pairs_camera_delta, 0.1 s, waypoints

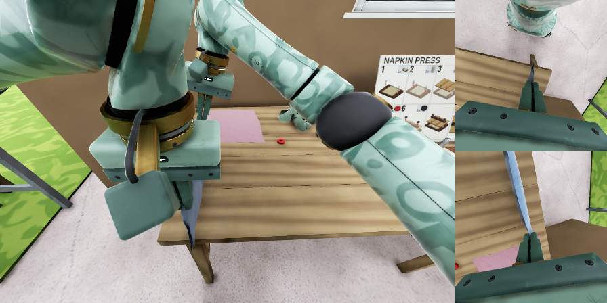R -69 -90 404, -26 74 62, -97 -17 -20, 2. L -65 71 224, -1 75 66, -100 2 -4, 2. Base. Head -3 41. Camera 361, 0 -75 -66

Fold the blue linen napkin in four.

R: position x=+1 y=+0 z=+0 grip=+3 | L: position x=+1 y=-1 z=+0 rotation rx=-0.2 ry=+0.5 rz=+0.1 grip=+3 | base forward=+0 left=+0 turn_left=+0.0 | head pan=+0.3 tilt=+0.0
